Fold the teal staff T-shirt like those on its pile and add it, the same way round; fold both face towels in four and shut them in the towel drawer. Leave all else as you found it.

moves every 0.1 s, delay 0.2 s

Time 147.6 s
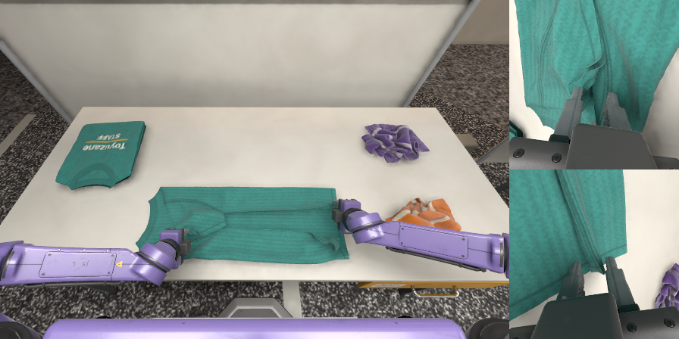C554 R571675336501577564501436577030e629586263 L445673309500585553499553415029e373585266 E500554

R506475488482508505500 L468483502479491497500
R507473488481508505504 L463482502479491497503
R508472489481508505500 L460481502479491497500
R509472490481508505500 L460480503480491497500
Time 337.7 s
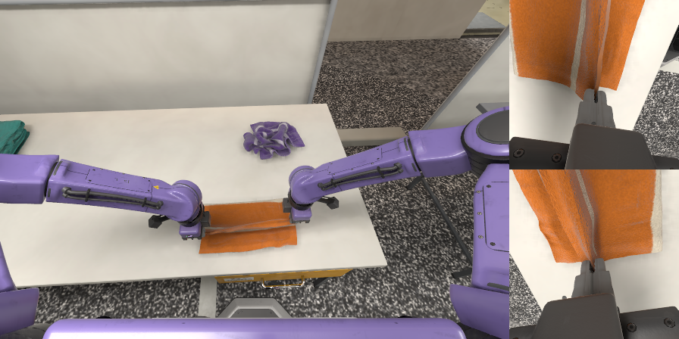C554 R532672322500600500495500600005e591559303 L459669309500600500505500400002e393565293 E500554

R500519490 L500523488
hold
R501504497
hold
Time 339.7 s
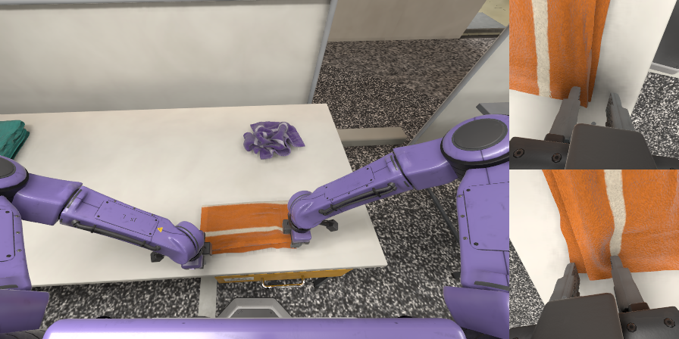C554 R533682311500600500495500600042e589564305 L459681297499599512505512401035e394574295 E500554

R508484500500508500500 L496485499495492499500
R512477502500509500500 L494478501495491499503
R517469504500509500500e525478484 L492470503495491499500
R521463506500509500500 L489464505495491500500
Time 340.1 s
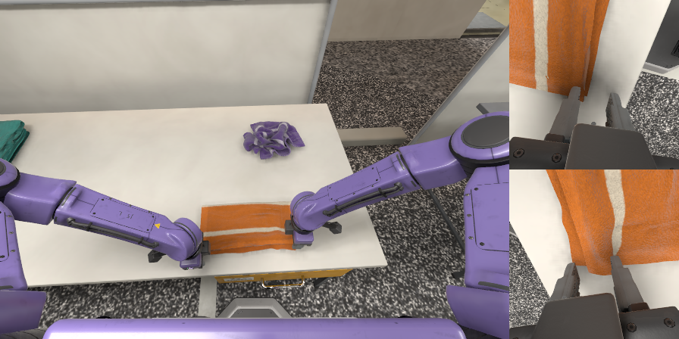C554 R534679309500600500500500600042e590562304 L458678296500600507510507401037e393573294 E500554

R525457509500509500500 L488457507495491500500e479473477
R525455512500509500500 L487455508496491500500e477475473
R519465510 L490466506
R511480505499504500500 L494480504
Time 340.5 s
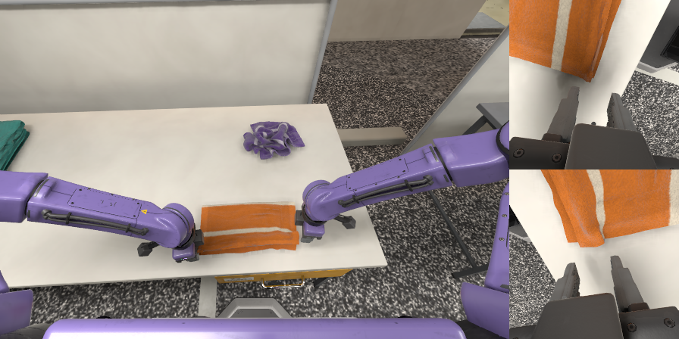C554 R541667312500600501510499599042e598555299 L455667298500600502520502402038e388565289 E500554

R505492502 L497492501499499500500
hold
hold
L500500500
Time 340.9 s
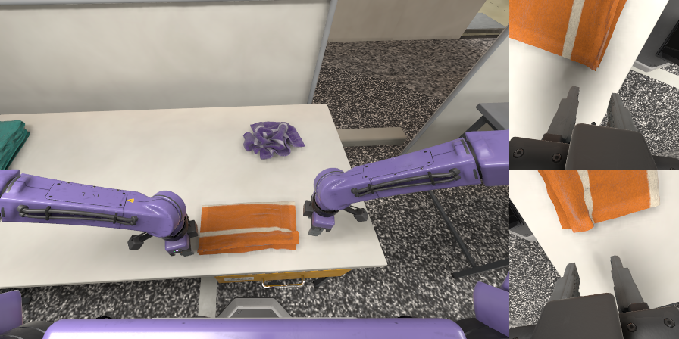C554 R545660314500600500515500599042e604550293 L453660299500600500524500403038e384561284 E500554

R498500499500501500497 L500500501500501500500
R488500497500505500500 L500500509500506500500
R476500494500510500500 L499501518500512500500
R466500492500515500500 L498501525500518500500
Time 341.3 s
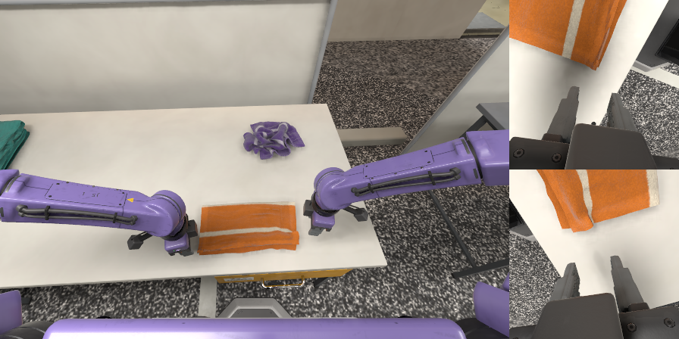C554 R545660314500600500515500599039e604550293 L453660299500600500524500403038e383561283 E500554

R461501490500517500500e466497519 L498501527500520500500
R460501490500518500500e466498518 L498501527500522500500
R460501490500518500500e464500517 L499501526500522500500
R461501491500518500500e463500516 L499501525500522500500
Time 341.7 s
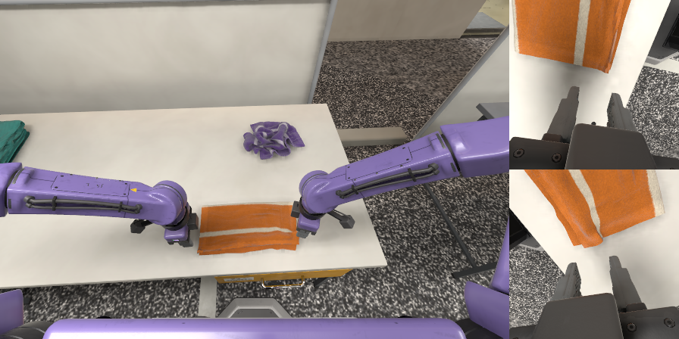C554 R535660311500600500530500595039e596548297 L453661306500600500506500400038e385561284 E500554

R462502491500518500500 L499501525500521500500
R461502492500518501500 L499501524500521500500
R461502493500518501497 L499502523500521500500
R462502493500518501497 L499502521500521500500e502506504
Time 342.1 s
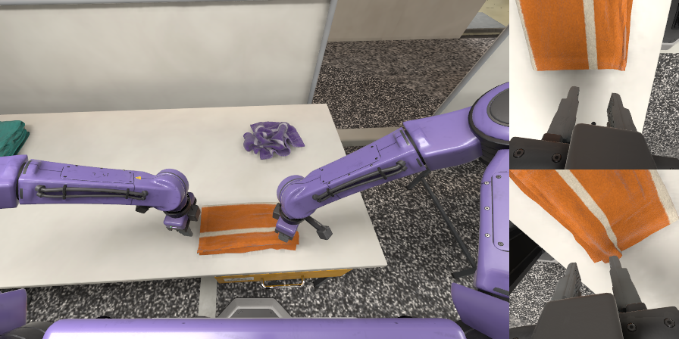C554 R521661308501600500550500587039e581548304 L452661315500600500480500402038e387561287 E500554

R463502494500517500500 L499502520501522500497e503507504
R463503494500517500500 L499503519501522500497
R463503495500518500500e465506505 L499503517500522500500
R463503496500518501500 L499503516500521500500
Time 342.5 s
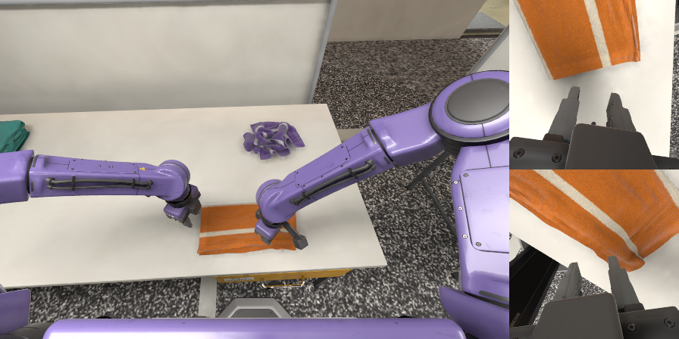C554 R511662306500600500564500577036e572548306 L452662321500600500461500408035e388563289 E500554

R464503497500518501500 L499503515500521500500
R464504498500517501500 L500504514500521500500
R464504498500516500500 L501505513500522500500
R465506498500516500500e467508499 L502506512500522499500
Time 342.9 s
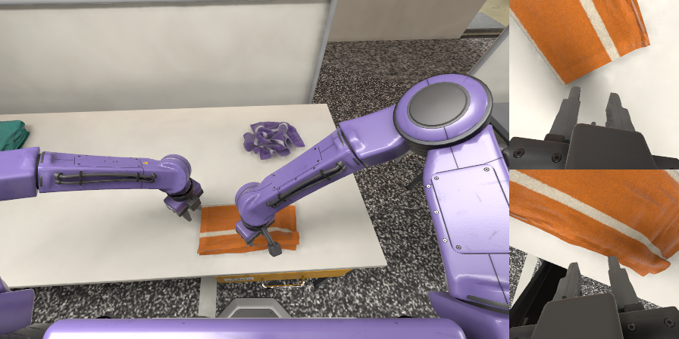C554 R500663305500600500577500563036e562549307 L452663326500600500441499419035e390564290 E500554

R465507499500516500500e468510498 L503508512500523499500
R465509499501516501500e470512498 L504510511501522500500
R465511500501516501500 L506511511501522500500
R466513500500516501500 L507512510501522500500e507512507
